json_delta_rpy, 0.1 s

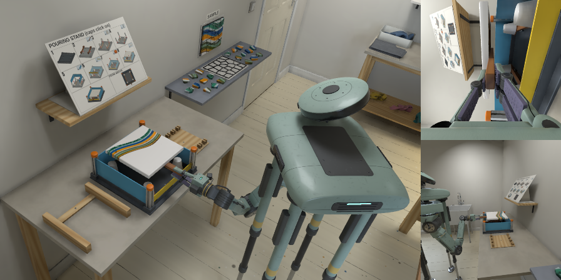R 250 514 957, 63 78 4, 3 3 -100, 14. Base. Camera -919 630 2085, 77 -16 -62, -11 -99 11

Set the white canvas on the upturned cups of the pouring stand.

{"arm": {"position": {"x": 0.1, "y": 0.1, "z": -10.3}, "grip": 0.00}}
